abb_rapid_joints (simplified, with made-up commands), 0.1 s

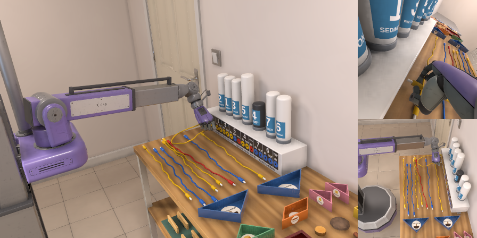R joints -12 80 221 -32 -81 114, 775 50 33, 19 11 -97, -6 -99 -13, 0, tips 19 36 104, 20 59 104, 7 32 69, -7 28 63, -17 31 55. Torso joints 707. Base. Camera -2 -1341 767, 37 85 -38, 89 -44 -11
MoveAbsJ [-11.5,80.5,221.1,-31.6,-81.0,114.4], v10, fine, tool0;
g_MoveTo 0.0;
Set_thumb [19.3,36.2,104.1];
Set_index [19.8,58.5,104.0];
Set_middle [6.7,32.4,69.4];
Set_ring [-7.5,28.4,62.5];
Set_little [-17.0,31.0,55.1];
Set_torso [706.8];
Set_base [0.0,0.0,0.0];

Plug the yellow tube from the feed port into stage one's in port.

MoveAbsJ [-11.3,80.7,229.8,-31.5,-81.2,113.6], v400, fine, tool0;
Set_thumb [20.7,48.6,96.3];
Set_index [21.3,47.0,96.9];
Set_middle [6.8,32.7,69.1];
Set_ring [-7.8,28.4,61.0];
Set_little [-16.3,31.1,55.9];
Set_base [0.1,0.0,0.0];
